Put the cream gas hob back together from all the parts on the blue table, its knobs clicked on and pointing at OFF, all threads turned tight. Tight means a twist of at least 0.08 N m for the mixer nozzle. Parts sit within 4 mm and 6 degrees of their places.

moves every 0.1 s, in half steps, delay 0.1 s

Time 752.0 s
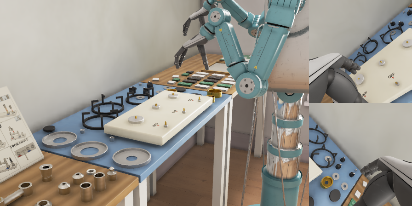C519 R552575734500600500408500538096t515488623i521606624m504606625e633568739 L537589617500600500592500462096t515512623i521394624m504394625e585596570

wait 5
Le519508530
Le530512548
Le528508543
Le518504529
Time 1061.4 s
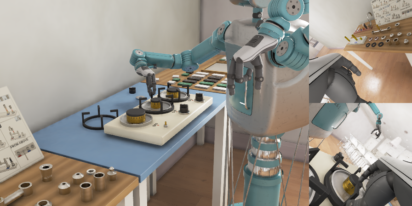C519 R495630666515590459527456414030t515516624i515578626m507543574e543608728 L557572483501600500588500548048t515497624i515410626m506457574e646515518

R499466513503512500500e507478525
R496478526504524501500
R491492540509536502500
R487504555513550501500
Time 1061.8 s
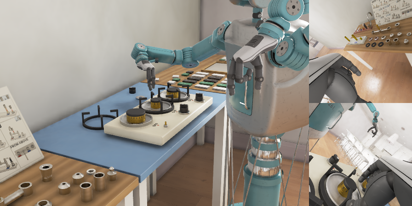C519 R495625669511591459519458411030t515516624i515578626m507543574e546605732 L557572483501600500588500548048t515497624i515410626m506457574e646515518

R485510566516562500500
R482520572518568500500
R480528575518570497500
R480534575518572495500
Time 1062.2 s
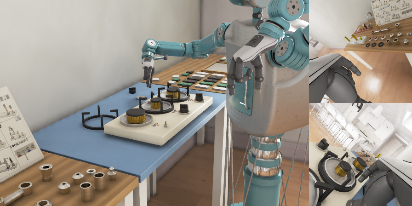C519 R491627682495595469480468407030t515516624i515578626m507543574e560596745 L557572484500600500588500548048t515497624i515410626m506457574e646515518

R478536577517572493500
R478538577516572490500
R478538577515574489500
R477542575513572488500
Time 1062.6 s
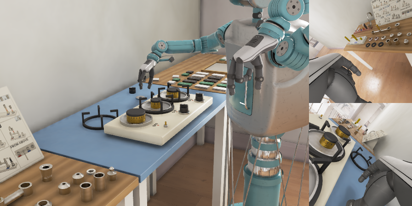C519 R486634699488598485435481427030t515516624i515578626m507543574e572592750 L557572483500600500588500548048t515497624i515410626m506457574e646515518

R477544572510570485500
R479544567508564485500
R481538558506556487500
R486530546504542490500
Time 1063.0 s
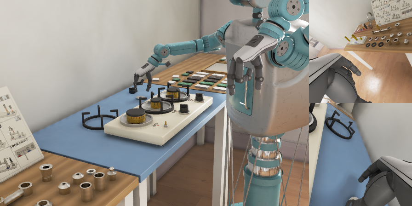C519 R481644716495600498405494471030t515516624i515578626m507543574e573591750 L557572483500600500588500548048t515497624i515410626m506457574e646515518

R490522533504530493500
R496512517503516497500
R499504504501506498500
hold
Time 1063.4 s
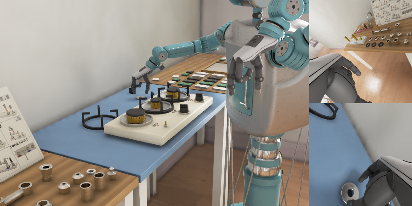C519 R479648722499600500401499488030t515516624i515578626m507543574e572592750 L557572484501600500588500548048t515497624i515410626m506457574e646515518

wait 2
Rt500497501i500504501
Rt500489501i500513501
Rt500479500i500521499
Rt500477498i501522497
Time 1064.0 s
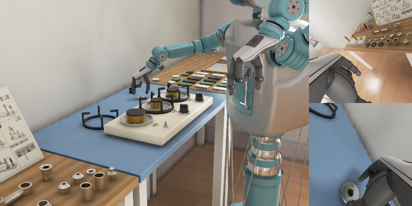C519 R479648722499600500401499489037t515512625i515584627m507543574e571592750 L557572483501600500588500548048t515497624i515410626m506457574e646515518

Rt500483497
Rt500491498
hold
hold
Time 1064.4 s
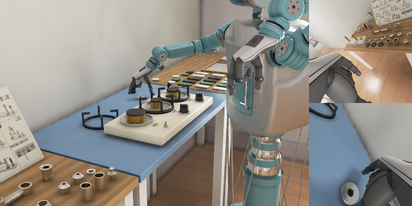C519 R479648722499600500401499489070t515489623i516605624m507543574e571592750 L557572483501600500588500548048t515497624i515410626m506457574e646515518

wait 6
R497504500t500509502i499490502
R497508500498500499500t500515502i499484501
R497510500t500515500i500484496
R500512500t500512495i500488490
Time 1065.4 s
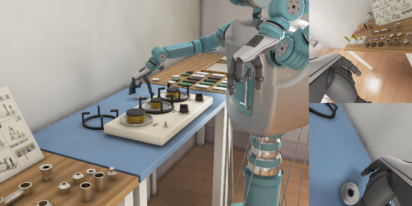C519 R479649722500600500401500489055t515498625i515592625m507543574e571592750 L557572483501600500588500548048t515497624i515410626m506457574e646515518

R500514500t500509490i500495492
R500518500t500504493i500498495
R500522500t500502495
R500524500
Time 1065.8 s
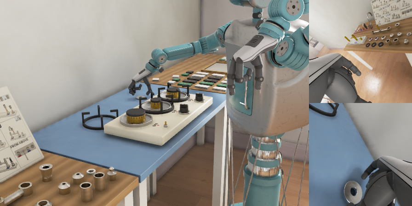C519 R479652722500600500401500489039t515509617i515584616m507543574e571593750 L557572483501600500588500548048t515497624i515410626m506457574e646515518

R500522500t499501498
R500516500t500500499
R500508500
R500504500
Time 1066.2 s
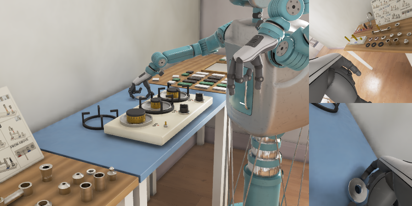C519 R479656722500600500401500489038t515510614i515583615m507543574e570595749 L557572483501600500588500548048t515497624i515410626m506457574e646515518

hold
hold
R500506500t501505493i501495492
R500508500
R500506500t501505494i501496494
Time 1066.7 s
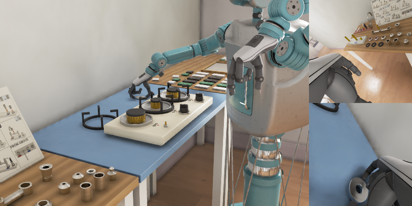C519 R479657722500600500401500489034t516513611i516580611m507543574e570595749 L557572483501600500588500548048t515497624i515410626m506457574e646515518

R500504500t500504498i500496499
Rt500505499i500495500
Ri499500500
Rt500502499i500499499
Rt501503499i501497499m500500497
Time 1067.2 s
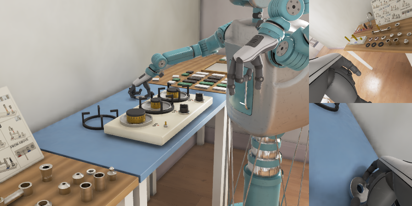C519 R479657722500600500401500489028t516517607i516577608m507543574e570595748 L557572483500600500588500548048t515497624i515410626m506457574e646515518

R500498500
R500496500t500503499i500495499m500500497
R502492501i500495499m500500497
R500488500t500504499m500500497
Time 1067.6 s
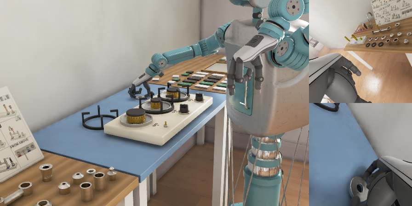C519 R479657722500600500401500489027t516518607i516577607m507544570e570595749 L557572483501600500588500548048t515497624i515410626m506457574e646515518

R500484500i501494499m500500497
R501482496
R506474481500502500500m500500497
R509466463500504500500
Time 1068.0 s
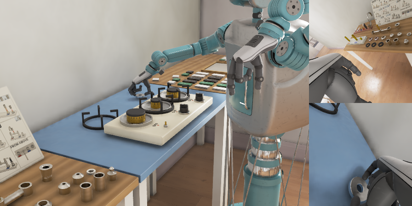C519 R479653721500600500401500489027t516518607i516577608m507544567e571594749 L557572484501600500588500548048t515497624i515410626m506457574e646515518

R513454440500506500500m500500497
R516442424500510500500
R521432409500512500500
R523424401500512500500m500501499
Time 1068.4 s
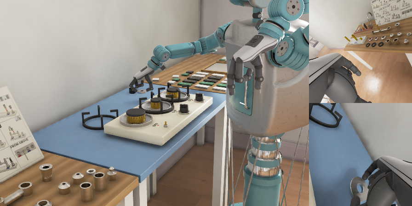C519 R483641705499600500400499496027t516518607i516577608m507544564e567593749 L557572484501600500588500548048t515497624i515410626m506457574e646515518

R524424399498512499500
R523432401498512499500
R524450396500512497500
R525468389500512500500
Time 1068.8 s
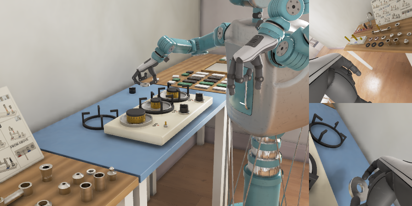C519 R487628687500600500400500504028t516518607i516577608m507545563e558594745 L557572484501600500587500548048t515497624i515410626m506457574e646515518

R527482380500512500500
R528490376500514500500e410550387
R526494385500514500500e412512400
R523496398500512500500e413460429
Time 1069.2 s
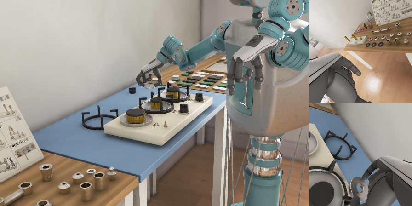C519 R493625662499600500401499514028t516518607i516576608m507545563e540608725 L557572483501600500587500548048t515497624i515410626m506457574e646515518

R523500403500510497500e408416441
R524502399500512497500e409396428
R525502395498514499500e420400403
R526506388498514499500e437420384
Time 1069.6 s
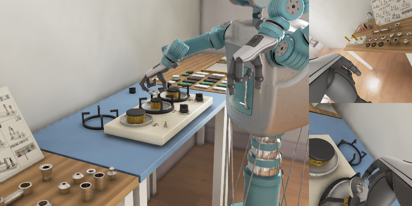C519 R498625640500600500402500522028t516518607i516576608m507545563e521594709 L557572484501600500587500548048t515497624i515410626m506457574e646515518

R527514383498514499500e456442368
R529528382500514500500e475454361
R529540385500514500500e491458362
R525542395498512499500e504460374
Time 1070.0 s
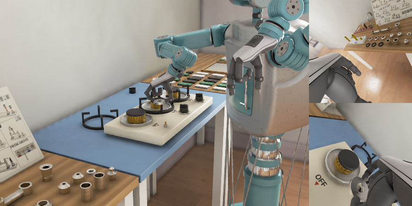C519 R504629616500600501405500532028t516518607i516576608m507545563e511581682 L557572483501600500587500548048t515497624i515410626m506457574e646515518

R522538408498510499500e514464390
R516528429497508500500e517472414
R512520450499506502500e516488442
R508510473
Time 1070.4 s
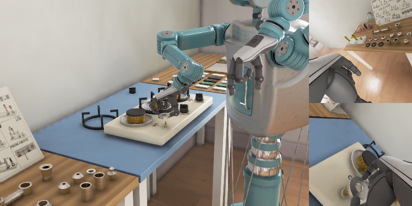C519 R508637597500600500408500540027t517518607i516576608m507545563e513573656 L557572483501600500587500548048t515497624i515410626m506457574e646515518

hold
R500500500
hold
Rt499504499i501495498
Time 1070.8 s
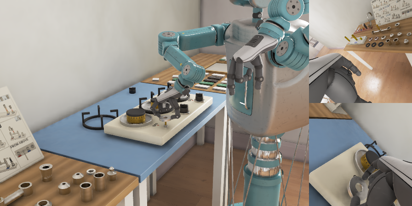C519 R509637596500600500408500540027t517518607i516576608m507545563e514573654 L557572484501600500588500548048t515497624i515410626m506457574e646515518

R500506500
R502518501498500499500
R502526501
R500526500
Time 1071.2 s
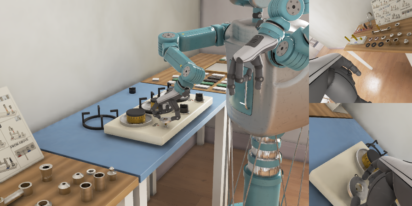C519 R509640596500600500408500540027t516518607i517576607m507545563e514574654 L557572483501600500588500548048t515497624i515410626m506457574e646515518

R500520500
R500516500
R500514500
R500514500
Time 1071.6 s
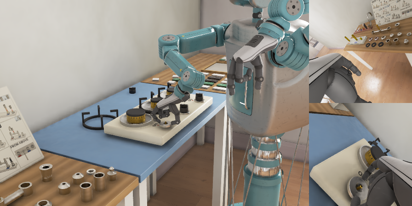C519 R509644596500600499408500540027t516518607i517576607m507545563e514577654 L557572483500600500588500548048t515497624i515410626m506457574e646515518

R500510500t501504499i500496499
Rt501504499
Ri500498501
Rt501504499
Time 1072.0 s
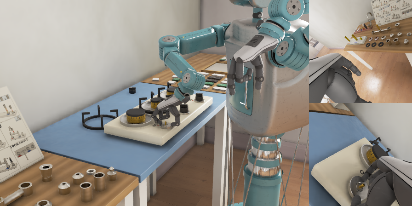C519 R509645596500600499408500540022t516520606i517570605m507545563e515578654 L557572483500600500588500548048t515497624i515410626m506457574e646515518

hold
hold
Rt500501501i500502503m500500502
Rt499495505i499508507m500500506
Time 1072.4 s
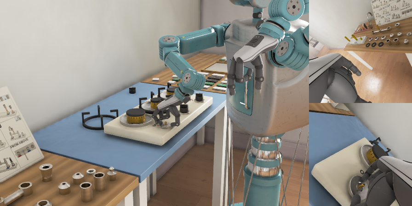C519 R509645596500600499408500540021t517521607i517569606m507545563e515578654 L557572483500600500588500548048t515497624i515410626m506457574e646515518

Rt497491506i498511507m500501508
Rt498490506i498513507m500500506
Ri497517508m499499505
Rt499497502i497519508m500499504
